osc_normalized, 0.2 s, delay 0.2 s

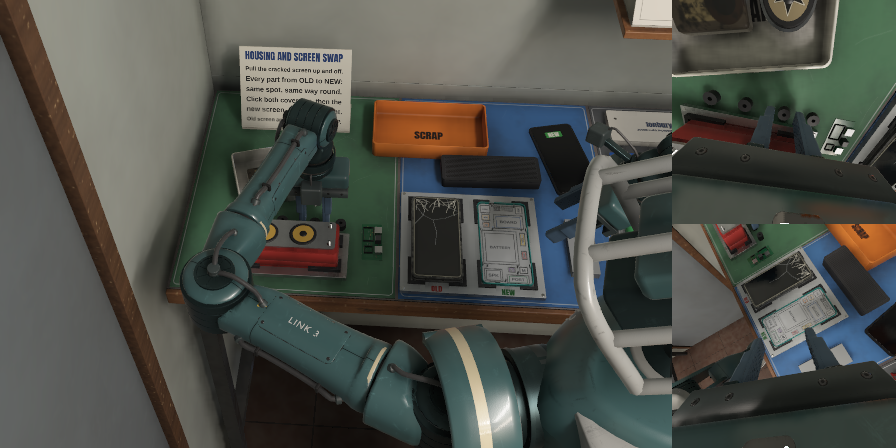R 349 -29 136, 30 51 -81, 86 -51 -1, 57. L 508 312 25, 1 0 -100, -24 -97 0, 27. Base. Camera -308 417 1010, 62 -11 -77, -17 -98 0

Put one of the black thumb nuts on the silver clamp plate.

[0.000, 0.000, 0.000, 0.000, 0.000, 0.000, -0.04, -0.001, 0.001, -0.016, 0.000, 0.000, 0.000, 0.51, 0.000, 0.000, 0.000]
